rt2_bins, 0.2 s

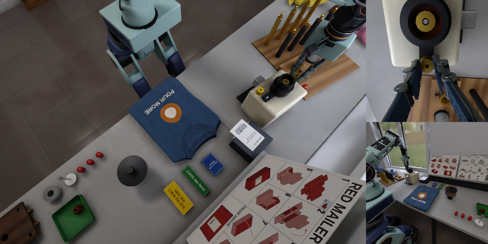R 630 258 197, 0 -1 -100, -99 -10 0, 22. Base. Camera 651 -308 759, -29 22 -93, 68 73 -4

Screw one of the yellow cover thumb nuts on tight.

0 127 128 128 128 127 36 236 128 128 128
